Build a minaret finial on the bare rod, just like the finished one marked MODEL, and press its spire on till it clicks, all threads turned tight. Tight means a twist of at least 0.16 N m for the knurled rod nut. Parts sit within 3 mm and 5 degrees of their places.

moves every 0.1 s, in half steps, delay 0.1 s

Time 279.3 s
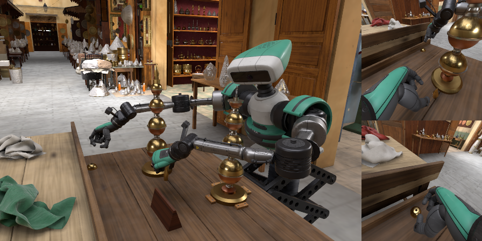C517 R407620536477590464414499551016t517525606i517568608m506544574r490540566l479539559e502581601 L486621500506582557599500490021t515479625i515428625m506457574r490460566l479461560e580577425

R483542514500516500500
R492520506501508501500
R499504501501504501500
hold
hold
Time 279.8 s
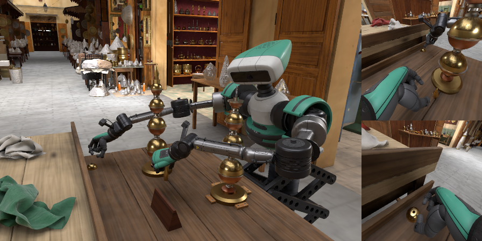C517 R403630539472590468422498562016t517525606i517568608m506544574r490540566l479539559e502585595 L486621500506582557599500490021t515479625i515428625m506457574r490460566l479461560e580577425

hold
Rt500498504i499504505
Rt500488513i497515514
Rt501476517i498529516
Rt500470512i499531508
Rt498476504i501519501
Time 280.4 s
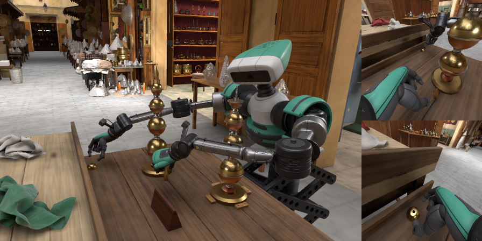C517 R403630539472590468422498562045t518508622i514592625m506544574r490540566l479539559e502585595 L486621500506582557599500490021t515479625i515428625m506457574r490460566l479461560e580577425

Ri501508499
Rt498494499
hold
hold
R497508497t500507501i500497501
R494520494t500511501i500492501
